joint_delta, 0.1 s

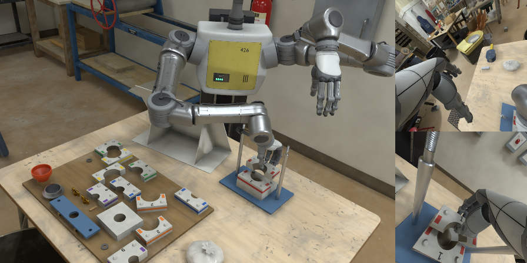R joints 71 23 -69 102 101 -69 -49, 464 121 109, 0 -1 -100, -71 71 -1, 20, tips 15 31 134, 25 67 135, 6 68 135, -12 68 131. L joints 85 64 -47 119 76 -99 70, 621 196 463, 0 0 -100, -100 0 0, 104, tips 9 10 133, 25 -112 135, 6 -113 135, -11 -113 131. Torso joints 673. Base. Camera 1613 -204 953, -85 4 -52, 2 100 6

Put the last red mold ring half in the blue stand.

R492493493503487511504485t501521494i498489496m500494497r500498499 L500500500500500500501500 B500500500
